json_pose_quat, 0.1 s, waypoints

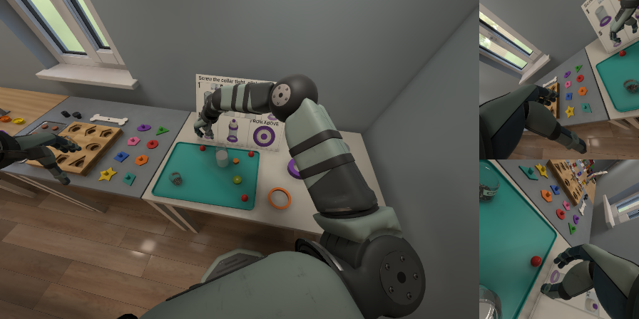R 641 -58 101, 0 -17 -99, 69 72 -12, 41, tips 13 12 105, 20 66 105, 5 66 106, -8 34 55. L 463 280 299, 0 -1 -100, -100 0 0, 81, tips 13 10 103, 18 -89 104, 3 -89 105, -11 -90 102. Base. Head -20 54. Camera 123 -24 613, 55 -20 -81, -34 -94 0
{"right": {"position": [0.641, -0.058, 0.101], "rotation": [0.032, 0.367, 0.926, -0.078], "gripper": 0.041, "thumb": [0.013, 0.012, 0.105], "index": [0.020, 0.066, 0.105], "middle": [0.005, 0.066, 0.106], "ring": [-0.008, 0.034, 0.055]}, "left": {"position": [0.463, 0.280, 0.299], "rotation": [0.001, 0.707, -0.707, 0.003], "gripper": 0.081, "thumb": [0.013, 0.010, 0.103], "index": [0.018, -0.089, 0.104], "middle": [0.003, -0.089, 0.105], "ring": [-0.011, -0.090, 0.102]}, "base": [0.000, 0.000, 0.000], "head": [-0.350, 0.943]}

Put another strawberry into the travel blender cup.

{"right": {"position": [0.646, -0.044, 0.092], "rotation": [0.034, 0.381, 0.921, -0.073], "gripper": 0.042, "thumb": [0.012, 0.012, 0.105], "index": [0.020, 0.065, 0.105], "middle": [0.005, 0.066, 0.105]}, "left": {"rotation": [0.000, 0.707, -0.707, 0.000]}, "head": [-0.348, 0.938]}
